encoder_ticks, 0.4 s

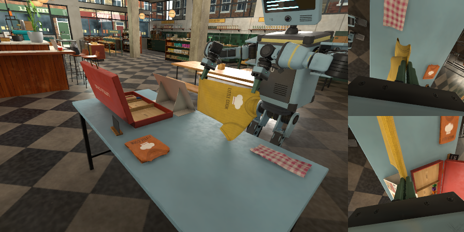R joints 83 48 -66 113 65 -98 -42, 485 -250 321, 34 -7 -94, 93 17 33, 3. L joints 99 33 -85 119 -106 96 5, 422 118 323, 31 5 -95, 93 18 32, 5. Torso joints 511. Base. Camera 1279 724 588, -46 -78 -41, -87 49 4
2997,2599,1295,3333,2788,929,1574,3,3179,2427,1078,3403,843,3137,2104,5,511,0,0,2048

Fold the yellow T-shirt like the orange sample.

3027,2649,1318,3431,2829,900,1622,0,3220,2415,1107,3482,876,3192,2183,7,512,0,0,2048
